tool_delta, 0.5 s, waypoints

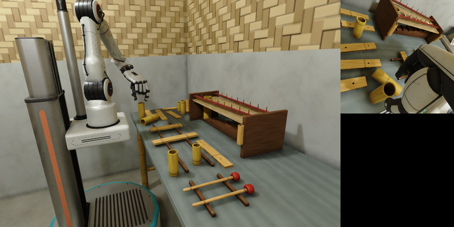R -214 271 1294, 0 100 0, 89 0 -45, 39, tips 21 25 176, 22 108 178, 9 62 105, -14 57 93, -31 55 85. Base. Camera 434, -1 29 96, 100 4 0

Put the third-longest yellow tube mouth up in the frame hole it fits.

R500500513500500500485t501508500i501491499m500500499r500501498l501500499 B500500500
